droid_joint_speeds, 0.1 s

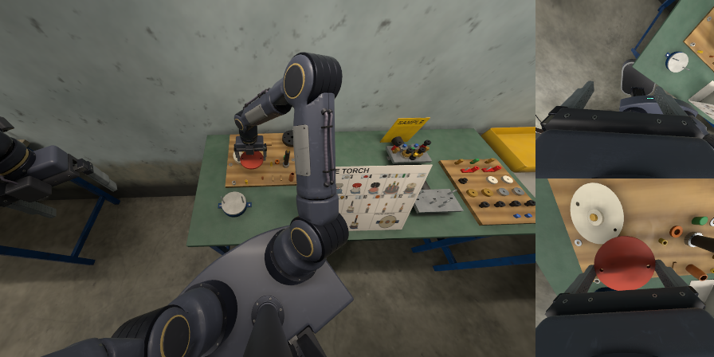R joints 1 41 -3 96 -26 45 45, 496 -236 113, 0 0 -100, -49 -87 0, 107. L joints -14 4 1 92 -19 89 16, 384 226 409, 0 0 -100, 0 -100 0, 110. Torso joints 587. Base. Head -32 59. Camera 31 -36 765, 44 -27 -86, -52 -85 0

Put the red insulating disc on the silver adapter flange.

[-0.64, -0.18, -0.06, 0.60, -0.05, -0.20, 0.71, 0.11, 0.00, 0.00, 0.00, 0.00, 0.00, 0.00, 0.00, 0.00, 0.000, 0.000, 0.000, 0.00, 0.00, 0.00]
